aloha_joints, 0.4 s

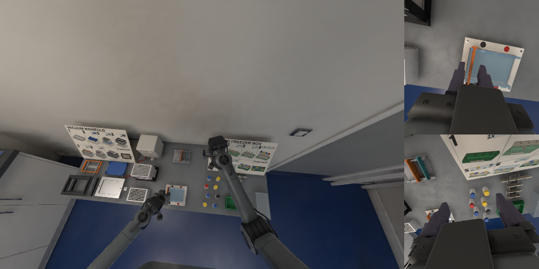R joints 12 -5 -28 86 7 -99 21, 462 -39 264, 0 0 -100, 0 -100 0, 94. L joints -29 24 -23 95 1 -45 32, 243 246 69, 29 0 -96, 0 -100 0, 28. Torso joints 785. Base. Camera 222 6 1038, 44 4 -89, 9 -100 0
[-0.498, 0.421, -0.397, 1.658, 0.018, -0.778, 0.557, 0.30, 0.216, -0.092, -0.482, 1.499, 0.123, -1.734, 0.369, 1.00, 0.785, 0.000, 0.000, 0.000]

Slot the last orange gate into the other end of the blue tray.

[-0.395, 0.380, -0.353, 1.694, -0.078, -0.917, 0.573, 0.30, 0.216, -0.092, -0.482, 1.499, 0.123, -1.734, 0.369, 1.00, 0.785, 0.000, 0.000, 0.000]
